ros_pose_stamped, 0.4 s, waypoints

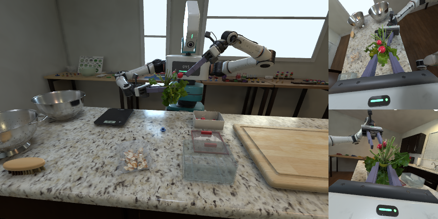R 493 -57 186, 16 97 17, 99 -17 0, 31. L 470 51 269, 25 -70 -67, -97 -18 -17, 43. Base. Camera 1276 136 391, -90 -23 -38, -26 97 2
right_pose: {position: {x: 0.4930, y: -0.0574, z: 0.1864}, orientation: {x: -0.491, y: -0.415, z: -0.585, w: 0.495}}
right_gripper: {position: 0.0315}
left_pose: {position: {x: 0.4697, y: 0.0514, z: 0.2685}, orientation: {x: 0.679, y: -0.612, z: 0.355, w: 0.193}}
left_gripper: {position: 0.0433}
base: {forward: 0.0000, left: 0.0000, turn_left: 0.000}

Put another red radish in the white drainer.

right_pose: {position: {x: 0.4931, y: -0.0574, z: 0.1868}, orientation: {x: -0.490, y: -0.415, z: -0.585, w: 0.495}}
right_gripper: {position: 0.0262}
left_pose: {position: {x: 0.4738, y: 0.0423, z: 0.2608}, orientation: {x: 0.679, y: -0.613, z: 0.355, w: 0.194}}
